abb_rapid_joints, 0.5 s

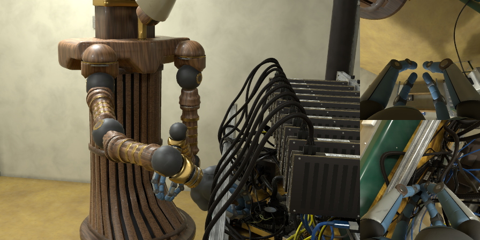R joints 28 76 -48 35 100 -83 -43, 969 -248 829, 25 78 -57, 64 31 70, 5, tips 0 -11 179, 13 -2 179, -1 14 180, -15 3 180. L joints -70 -6 23 140 8 -105 -52, 385 -107 607, 27 -42 -87, 28 89 -35, 28, tips 0 24 179, 24 0 179, 0 -24 179, -24 0 179. Torso joints 62. Camera 1798 -1111 1392, -77 58 -25, 60 80 2
T_ROB_R: MoveAbsJ [27.8,75.6,-48.3,34.6,99.8,-82.7,-42.5], vmax, fine, tool0;
T_ROB_R: g_MoveTo 5.2;
T_ROB_R: Set_thumb [0.0,-10.8,179.4];
T_ROB_R: Set_index [13.3,-1.7,178.6];
T_ROB_R: Set_middle [-0.9,14.0,179.6];
T_ROB_R: Set_ring [-14.8,2.7,180.1];
T_ROB_L: MoveAbsJ [-69.7,-5.9,23.4,140.3,7.9,-105.0,-52.0], vmax, fine, tool0;
T_ROB_L: g_MoveTo 28.2;
T_ROB_L: Set_thumb [0.0,24.0,178.8];
T_ROB_L: Set_index [23.6,-0.1,179.0];
T_ROB_L: Set_middle [0.2,-23.8,178.6];
T_ROB_L: Set_ring [-23.6,0.1,179.1];
Set_torso [62.4];

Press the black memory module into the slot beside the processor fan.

T_ROB_R: MoveAbsJ [27.7,75.4,-48.5,34.6,99.4,-82.3,-42.4], vmax, fine, tool0;
T_ROB_R: g_MoveTo 0.0;
T_ROB_R: Set_thumb [0.0,-4.3,175.9];
T_ROB_R: Set_index [6.9,0.4,175.4];
T_ROB_R: Set_middle [0.3,5.2,175.2];
T_ROB_R: Set_ring [-6.5,-0.1,175.0];
T_ROB_L: g_MoveTo 28.0;
T_ROB_L: Set_index [23.7,-0.1,178.9];
T_ROB_L: Set_middle [0.2,-23.9,178.6];
T_ROB_L: Set_ring [-23.7,0.1,179.1];
